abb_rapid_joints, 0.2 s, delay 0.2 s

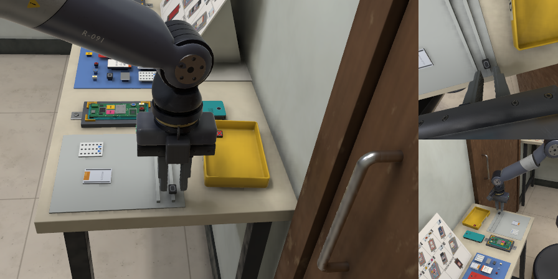R joints 37 39 81 0 60 105, 447 -289 37, -1 0 -100, 62 -79 0, 20. Torso joints 462. Base. Camera 29 -555 531, 69 35 -63, 51 -86 8
MoveAbsJ [36.7,39.2,80.7,-0.2,60.2,105.5], vmax, fine, tool0;
g_MoveTo 20.1;
Set_torso [461.6];
Set_base [0.0,0.0,0.0];

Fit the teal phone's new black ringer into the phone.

MoveAbsJ [36.6,40.4,81.2,-0.2,58.6,105.0], vmax, fine, tool0;
